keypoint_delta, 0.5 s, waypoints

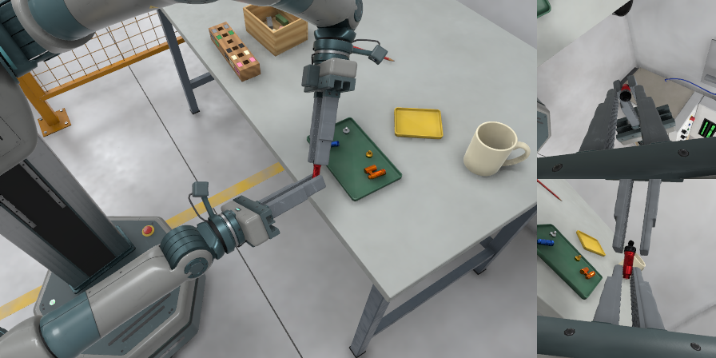R 33 620 417, 84 9 54, 47 -63 -62, 12. L 42 590 452, -17 64 -75, 29 -69 -66, 24. Camera 771, -7 82 57, 100 8 0

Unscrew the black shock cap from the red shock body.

R500500500506492492494507507 L500499500496503503504498497
